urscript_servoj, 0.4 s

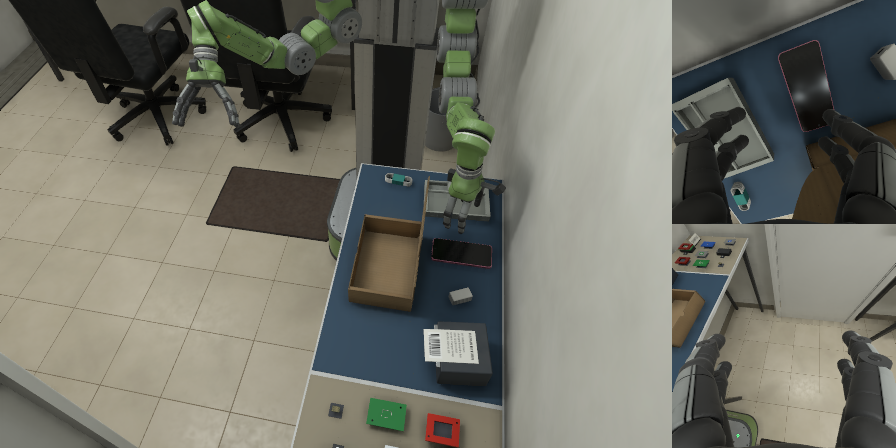R joints 43 -22 84 73 79 -124 98, 515 -398 289, 72 13 -68, 18 -98 0, 126, tips 18 -74 147, 18 74 147, -18 74 147, -18 -74 147. L joints 9 0 59 58 112 153 -93, 534 284 104, 2 7 -100, 95 -32 0, 86, tips 18 51 147, 18 -51 147, -18 -51 147, -18 51 147. Torso joints 689. Base. Camera 1382 196 1091, -59 -18 -79, -24 97 -5
servoj([0.7453, -0.3876, 1.4699, 1.2718, 1.3868, -2.1635, 1.7158]) # right
rq_move(0) # right
set_thumb([0.018, -0.074, 0.147]) # right
set_index([0.018, 0.074, 0.147]) # right
set_middle([-0.018, 0.074, 0.147]) # right
set_ring([-0.018, -0.074, 0.147]) # right
servoj([0.1550, 0.0017, 1.0256, 1.0094, 1.9548, 2.6631, -1.6308]) # left
rq_move(81) # left
set_thumb([0.018, 0.051, 0.147]) # left
set_index([0.018, -0.051, 0.147]) # left
set_middle([-0.018, -0.051, 0.147]) # left
set_ring([-0.018, 0.051, 0.147]) # left
set_torso([0.689])
set_base([0.000, 0.000, 0.0000])

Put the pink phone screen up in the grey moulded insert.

servoj([0.7438, -0.3861, 1.4690, 1.2708, 1.3850, -2.1627, 1.7159]) # right
servoj([0.1694, 0.1424, 0.8473, 1.0038, 2.0277, 2.6025, -1.4579]) # left
rq_move(79) # left
set_thumb([0.018, 0.052, 0.147]) # left
set_index([0.018, -0.052, 0.147]) # left
set_middle([-0.018, -0.052, 0.147]) # left
set_ring([-0.018, 0.052, 0.147]) # left
set_base([0.000, 0.000, -0.0001])
